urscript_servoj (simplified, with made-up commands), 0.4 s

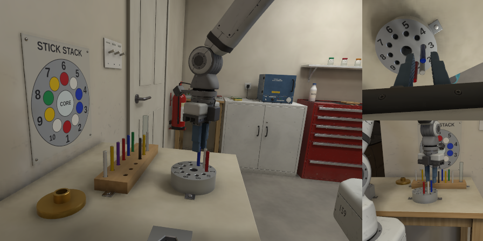R joints 17 23 118 0 38 3, 492 -130 97, 0 0 -100, -35 -94 0, 24. Torso joints 502. Camera 398 442 283, 25 -95 -20, -96 -26 5
servoj([0.2956, 0.3985, 2.0680, 0.0076, 0.6718, 0.0597])
rq_move(200)
set_torso([0.502])

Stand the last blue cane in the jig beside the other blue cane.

servoj([0.2747, 0.4269, 1.8884, -0.0005, 0.8252, -0.0159])
